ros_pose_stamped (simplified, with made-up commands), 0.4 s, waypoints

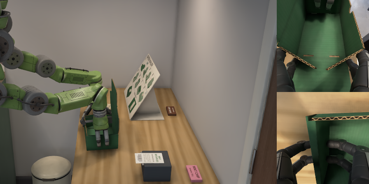R 495 -36 27, 8 -1 -100, 14 99 0, 18, tips 18 -19 130, 18 15 127, -18 14 125, -18 -19 127. L 519 169 32, -9 -70 -71, -99 13 0, 126, tips 18 78 145, 18 -85 141, -18 -69 147, -18 69 147. Base. Camera 161 -1429 861, 31 87 -37, 95 -32 4
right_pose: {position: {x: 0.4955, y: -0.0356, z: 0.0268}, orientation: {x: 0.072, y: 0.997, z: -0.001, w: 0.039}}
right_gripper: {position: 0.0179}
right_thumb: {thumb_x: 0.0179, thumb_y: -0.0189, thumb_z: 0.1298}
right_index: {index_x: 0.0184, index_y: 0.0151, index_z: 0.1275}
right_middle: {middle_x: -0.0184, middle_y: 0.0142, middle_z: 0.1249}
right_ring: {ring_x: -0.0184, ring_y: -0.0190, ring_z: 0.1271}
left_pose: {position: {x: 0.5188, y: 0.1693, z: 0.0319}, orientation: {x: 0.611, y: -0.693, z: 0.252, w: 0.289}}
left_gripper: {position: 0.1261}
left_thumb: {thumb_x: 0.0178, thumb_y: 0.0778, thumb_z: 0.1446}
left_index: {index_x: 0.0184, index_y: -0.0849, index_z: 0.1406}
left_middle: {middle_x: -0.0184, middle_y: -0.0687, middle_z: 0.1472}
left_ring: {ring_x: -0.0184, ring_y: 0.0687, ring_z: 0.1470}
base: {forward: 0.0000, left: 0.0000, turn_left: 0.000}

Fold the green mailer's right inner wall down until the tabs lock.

right_pose: {position: {x: 0.4936, y: -0.0407, z: 0.0158}, orientation: {x: 0.071, y: 0.997, z: -0.003, w: 0.033}}
right_gripper: {position: 0.0030}
right_thumb: {thumb_x: 0.0188, thumb_y: -0.0068, thumb_z: 0.1218}
right_index: {index_x: 0.0184, index_y: -0.0009, index_z: 0.1185}
right_middle: {middle_x: -0.0184, middle_y: -0.0027, middle_z: 0.1180}
right_ring: {ring_x: -0.0184, ring_y: 0.0041, ring_z: 0.1156}
left_pose: {position: {x: 0.5197, y: 0.1679, z: 0.0313}, orientation: {x: 0.610, y: -0.694, z: 0.251, w: 0.288}}
left_thumb: {thumb_x: 0.0181, thumb_y: 0.0749, thumb_z: 0.1462}
left_index: {index_x: 0.0184, index_y: -0.0804, index_z: 0.1431}
left_middle: {middle_x: -0.0184, middle_y: -0.0677, middle_z: 0.1473}
left_ring: {ring_x: -0.0184, ring_y: 0.0680, ring_z: 0.1466}
base: {forward: 0.0000, left: 0.0001, turn_left: 0.000}
